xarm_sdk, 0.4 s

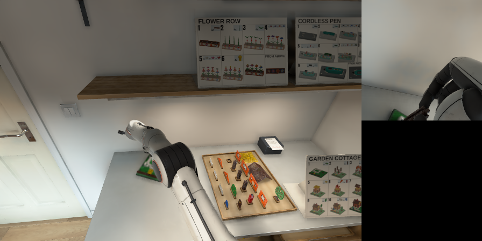R 841 269 90, 3 -2 -100, 91 -42 3, 2, tips 24 49 154, 26 81 156, 9 64 89, -15 61 79, -31 60 72. Base. Camera 32 150 823, 84 -7 -54, -9 -100 0
arm.set_servo_cartesian([841.3, 269.1, 90.2, 178.0, 0.3, 65.2])
arm.set_gripper_position(12)
arm.move_thumb(24.4, 49.1, 154.1)
arm.move_index(25.7, 81.1, 156.3)
arm.move_middle(9.1, 63.8, 89.3)
arm.move_ring(-14.6, 61.0, 79.3)
arm.move_little(-31.2, 59.8, 72.1)
base.move(0.0, 0.0, 0.0)

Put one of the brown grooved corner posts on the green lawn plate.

arm.set_servo_cartesian([841.7, 271.3, 86.9, 177.8, -0.4, 65.2])
arm.set_gripper_position(0)
arm.move_thumb(25.0, 55.7, 151.7)
arm.move_index(26.9, 74.2, 152.7)
arm.move_middle(9.1, 63.2, 89.6)
arm.move_ring(-14.6, 60.8, 79.3)
arm.move_little(-30.4, 59.3, 72.5)
base.move(0.0, -0.1, 0.0)
